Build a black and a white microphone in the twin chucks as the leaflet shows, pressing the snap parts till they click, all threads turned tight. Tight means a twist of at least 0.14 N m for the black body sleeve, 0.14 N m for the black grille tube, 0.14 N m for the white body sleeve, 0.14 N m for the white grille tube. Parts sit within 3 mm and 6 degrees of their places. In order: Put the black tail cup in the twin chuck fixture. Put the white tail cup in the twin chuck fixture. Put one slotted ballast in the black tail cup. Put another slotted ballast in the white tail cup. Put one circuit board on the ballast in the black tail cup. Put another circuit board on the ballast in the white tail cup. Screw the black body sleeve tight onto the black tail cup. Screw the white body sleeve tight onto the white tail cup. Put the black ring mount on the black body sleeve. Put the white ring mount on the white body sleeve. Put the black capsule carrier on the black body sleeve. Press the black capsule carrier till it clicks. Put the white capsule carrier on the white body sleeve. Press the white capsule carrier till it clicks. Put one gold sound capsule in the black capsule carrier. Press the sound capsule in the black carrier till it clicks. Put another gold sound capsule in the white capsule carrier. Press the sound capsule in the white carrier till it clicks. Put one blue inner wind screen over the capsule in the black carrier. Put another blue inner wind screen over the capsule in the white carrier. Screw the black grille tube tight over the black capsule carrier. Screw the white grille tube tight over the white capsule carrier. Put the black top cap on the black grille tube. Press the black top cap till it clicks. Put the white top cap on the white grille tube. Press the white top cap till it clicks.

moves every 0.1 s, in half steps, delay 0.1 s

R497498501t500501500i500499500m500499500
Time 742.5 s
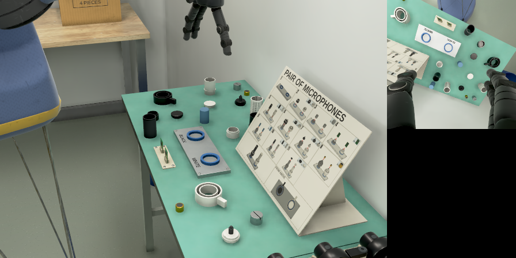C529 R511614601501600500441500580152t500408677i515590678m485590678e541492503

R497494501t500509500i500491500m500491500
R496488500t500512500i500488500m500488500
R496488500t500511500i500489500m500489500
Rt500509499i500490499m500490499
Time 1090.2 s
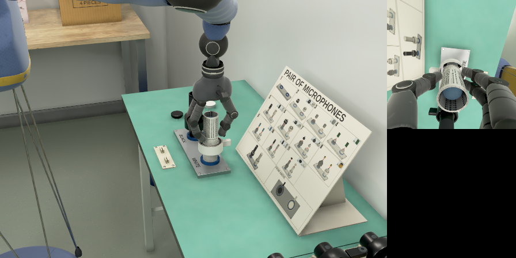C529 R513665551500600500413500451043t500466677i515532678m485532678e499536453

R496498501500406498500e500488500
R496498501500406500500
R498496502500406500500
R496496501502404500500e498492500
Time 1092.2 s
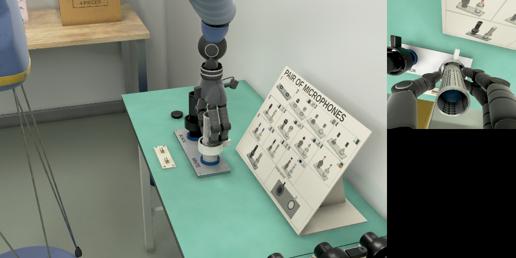C529 R512667551500600500531500405045t500465677i515534678m485533678e500532456

R495498503500502500500
hold
Rt500505500i500495500m500495500
Rt500506500i500494500
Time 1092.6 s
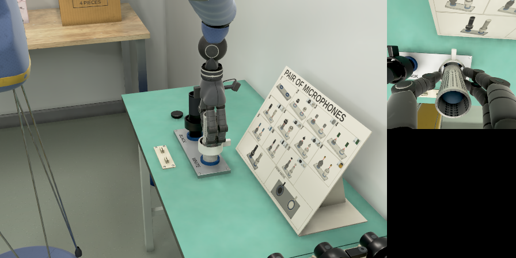C529 R512668551500600500528500404045t500465677i515534678m485533678e500532456

R500496502t500506500m500495500
Rt500506500i500494500m500495500
Rt500502499i500499499m500499499
Rt500504498i500497499m500497499
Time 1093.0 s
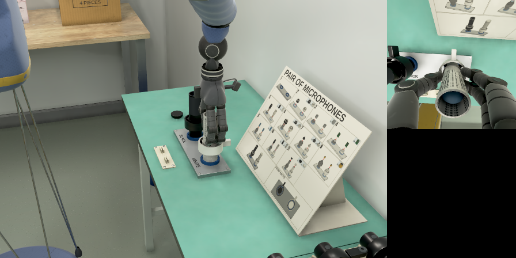C529 R512667551500600500528500404036t500471677i515529678m485529678e500532456

Rt500507497i500495498m500495498
Rt500508498m500494499
Rt500507498i500494498
R498496502
hold
Ri500495499
R498494502
R498490502
R498490502
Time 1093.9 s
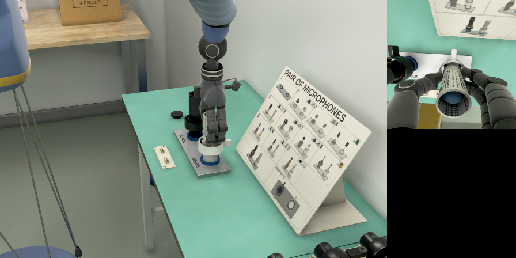C529 R512667551500600500528500404034t500472677i515528678m485528678e500532456

hold
R498492502
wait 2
R498494502t500505499i500496499m500495499
R498496502t500502500i500499500m500498500
Rt500499500i500501500m500501500
Rt500498500i500502500m500502500
Rt500496500i500503500m500504500
Rt500496500i500504500m500504500
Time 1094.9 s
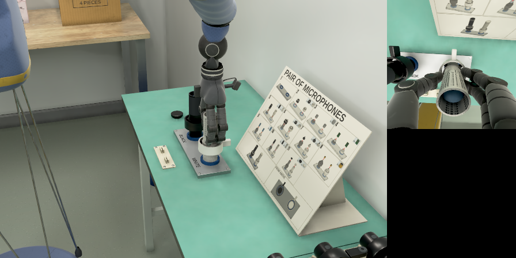C529 R512667552500600500528500404038t500470677i515530678m485531679e500532456

Rt500496500
Ri500502500
R498498500500494498500
R496494499500460498500m500500499
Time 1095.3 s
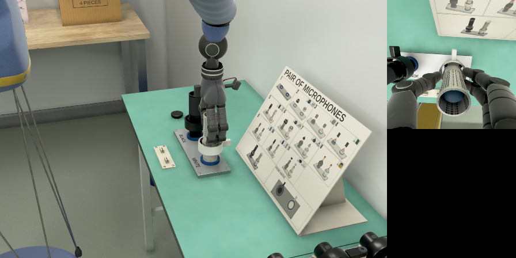C529 R512667552500600500529500404046t500466677i515534678m485534679e500532456

R494490499500424500500e500486502
R494490499500408500500e500480502
R496490501500412500500e500484502
R496492499500446500500
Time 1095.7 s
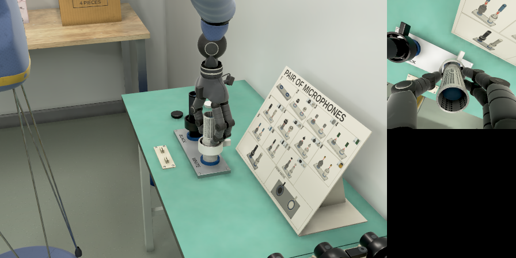C529 R512666551500600500575500434046t500465677i515534678m485534678e500528457

R498496500500482500500
R498498500
hold
Rt500505500i500495500m500496500
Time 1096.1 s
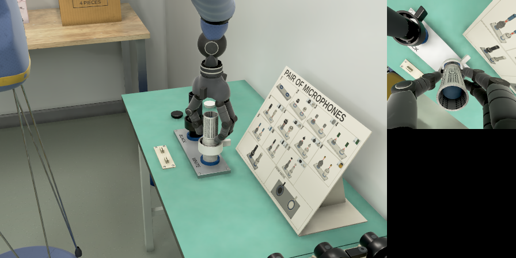C529 R512665551500600500584500447046t500465677i515534678m485534678e500528457

Rt500506500i500494500m500495500
Rt500506500m500495500
Rt500506500i500494500m500495500
Rt500501500i500499500m500495500
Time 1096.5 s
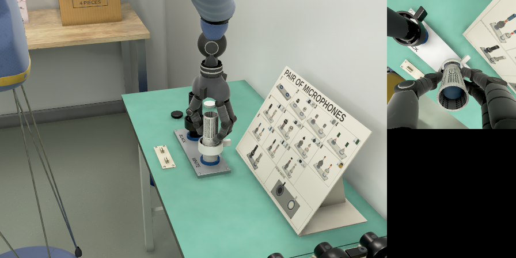C529 R512665551500600500584500446036t500470678i515529679m485528678e500528457

Rt500502499i500498499m500499500
Rt500503499i500498499
hold
R498498502500504500500
R498498502500530500500
R498496502500560500500
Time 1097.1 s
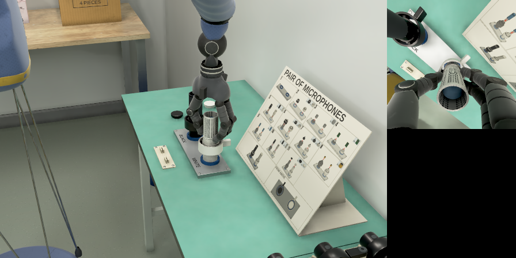C529 R512665551500600500579500439036t500471677i515528678m485529678e499528456

R498498502500580500500e497512491
R500498502498590500500
R499498504498594500500
R500498502500594500500e496516489
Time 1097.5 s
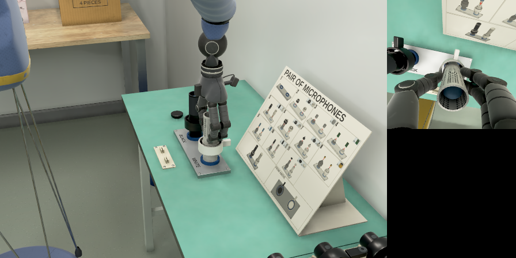C529 R512665551500600500525500403035t500471677i515528678m485529678e499531456

R498496500500594500500
R498498500498594500500
R498498502498594500500e499512494
R498498502500594500500
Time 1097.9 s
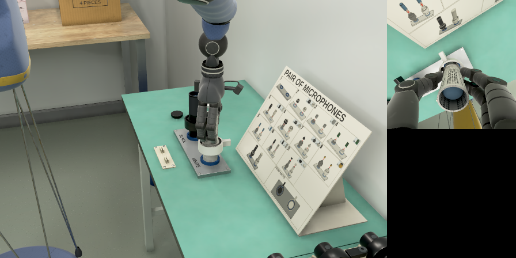C529 R513665551500600500455500411035t500471677i515528678m485529678e499534454

R498498500500594500500
R498498498498594500500e497516493
R498498500498596500500
R498498500500596500500e497510495
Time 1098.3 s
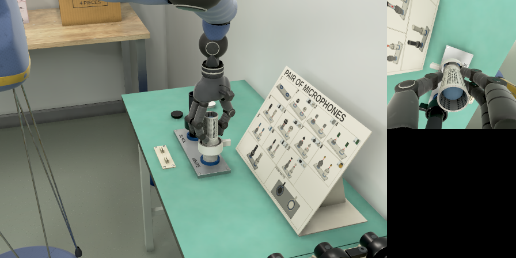C529 R513665551500600500407500463035t500471677i515528678m485529678e498537453

R498498500500594500500
R498496500500594500500
R496496499498594500500
R496498499498594500500e498512498
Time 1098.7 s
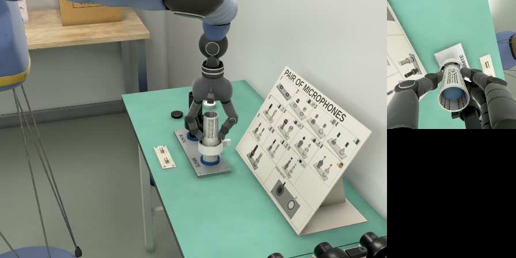C529 R513665550500600500403500525035t500471677i515528678m485529678e498538452

R498498502500594500500
R496496501500596500500
R496496499500596500500
R496498501500594500500
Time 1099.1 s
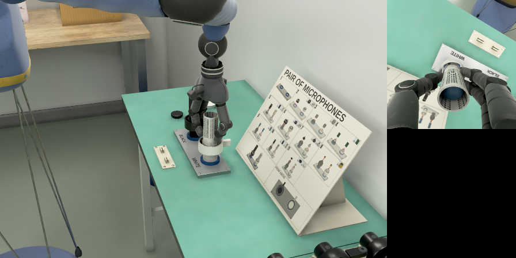C529 R512665550500600500451500587035t500471677i515528678m485529678e497542450

R496498501500594500500e499504496
R496498501500596500500
R496498501500594502500
R496498501500594502500e498512498
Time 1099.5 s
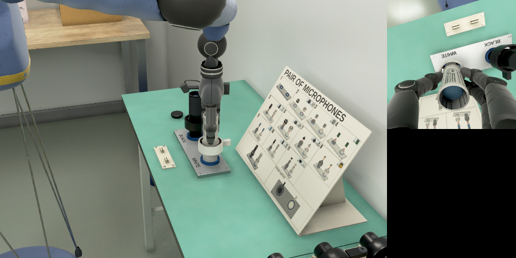C529 R512666550500600500521500598035t500471677i515528678m485529678e497544450

R498496502498594500500
R496496501498592500500
R495498503500580500500
R496498501500564500500e498504498
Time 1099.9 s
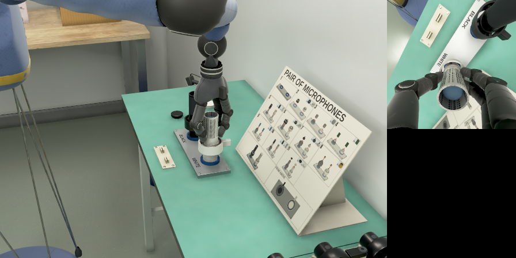C529 R512666551500600500577500564035t500471677i515528678m485530678e497546450

R498496502500544500500
R498496502500528500500
hold
hold
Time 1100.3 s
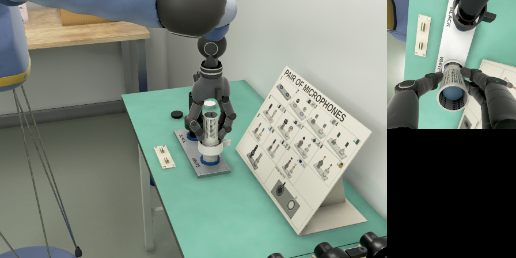C529 R512666551500600500590500544035t500471677i515528678m485530678e497546449

hold
Rt500501500i500499500
Rt500499500i500499500m500500501
Rt500498500i500502500m500502500
Rt500497500i500503500m500503500
Rt500496500i500504500m500504500
R498498502500502498500m500502500
Ri500501500
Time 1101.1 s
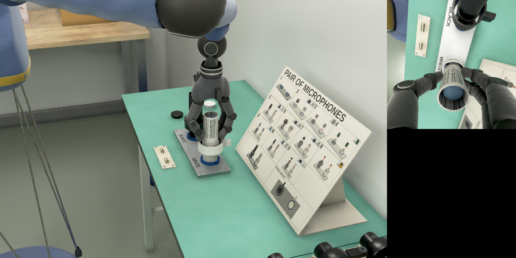C529 R512666551500600500590500544043t500467677i515532679m485533679e496546449

hold
R498496502500478500500t500500499m500499499
R498496502500442500500
R498496500500416500500e500490500
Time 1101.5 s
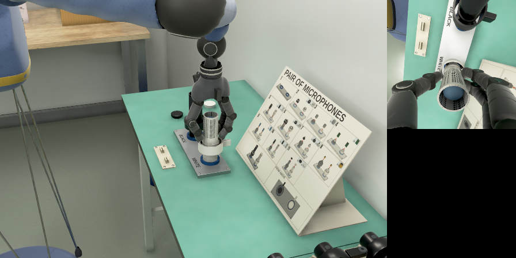C529 R512666551500600500584500554044t500466677i515533679m485532678e496546449

R500496500500408500500
R500496500500408500500
R498498500500408500500e502490500
R498498502500408498500
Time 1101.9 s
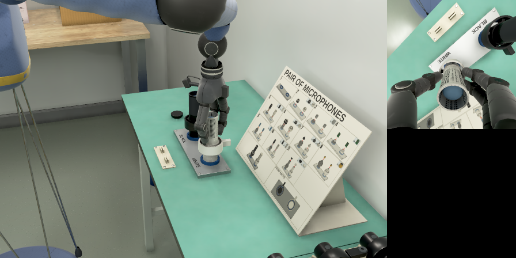C529 R512666550500600500530500595043t500466676i515533679m485532678e497543450

R500496502500406498500
R500496500500408500500e500494500
R500496500500408500500
R498496502500408500500e501492504
